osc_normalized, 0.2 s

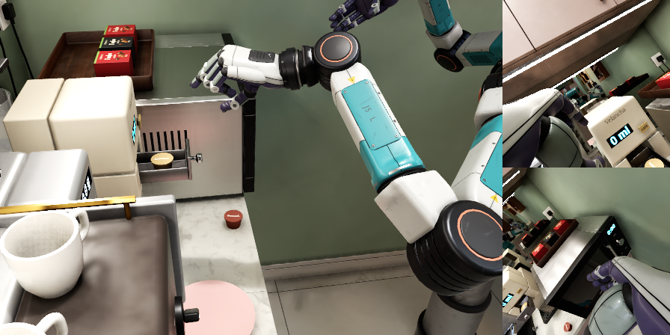R 449 -49 429, -2 94 -35, 93 -12 -36, 93, tips 15 -10 122, 21 103 119, 4 105 123, -13 105 119, -28 101 98. L 455 483 416, 61 24 -76, -63 -44 -64, 28, tips 15 -15 122, 15 -80 123, 6 -36 87, -9 -31 78, -19 -32 70. Camera -17 1026 749, 48 -67 -56, -81 -59 1

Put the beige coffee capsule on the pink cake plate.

[0.000, 0.000, 0.000, 0.000, 0.000, 0.000, -1.00, 0.000, 0.000, 0.000, 0.000, 0.000, 0.000, 0.000, 0.000, 0.000, 0.000, 0.000, 0.000, 0.000, 0.000, 0.000, 0.062, 0.008, -0.050, 0.174, 0.104, -0.088, 0.36, 0.000, 0.000, 0.000, 0.000, 0.000, 0.000, 0.000, 0.000, 0.000, 0.000, 0.000, 0.000, 0.000, 0.000, 0.000]
